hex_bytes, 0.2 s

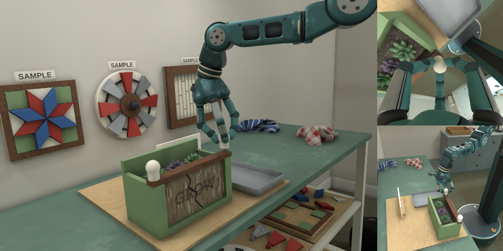R 77 177 683, 24 96 -15, 82 -28 -50, 24, tips 0 -21 152, 17 10 152, -17 10 152. Base. Camera 361, -1 21 98, 100 7 0

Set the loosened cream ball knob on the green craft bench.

8008526E5800800800F16800800800800800800800800800800800800
